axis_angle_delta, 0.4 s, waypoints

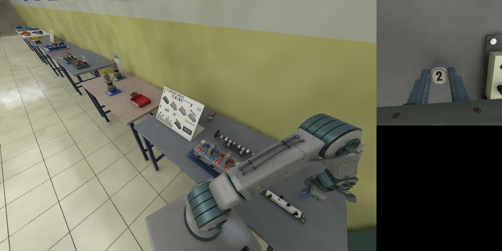R -114 -536 54, 0 0 -100, -34 94 0, 27. Base. Head -29 45. Camera -6 110 778, 62 -35 -70, -49 -87 0

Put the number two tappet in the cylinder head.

position: 7.9 5.2 7.0; rotation: 0.78 0.29 -0.56 0.1; gripper: 0.0
base: 0.0 0.0 0.0
